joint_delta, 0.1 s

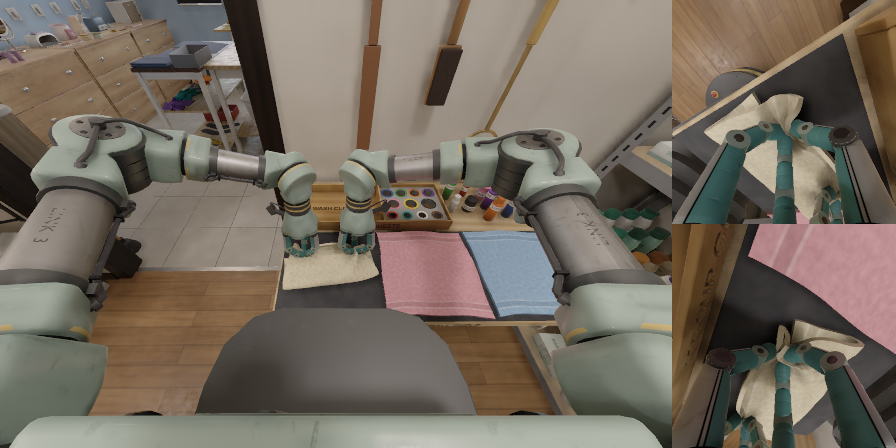R joints 93 18 -108 94 -107 90 46, 463 -53 20, -15 0 -99, -99 0 15, 8, tips 0 -17 144, 8 3 143, -10 4 143. L joints 97 22 -114 99 -103 83 48, 452 89 22, -15 0 -99, 99 0 -15, 1, tips 0 15 145, 5 -4 144, -5 -1 143. Torso joints 267. Base. Head 0 49. Camera 105 0 540, 66 0 -75, 0 -100 0

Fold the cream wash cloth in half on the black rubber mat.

R510506503527487497526511t500523486i471485476m529485476 L511507502529485496528524t500476485i471517474m528515475 B500500500
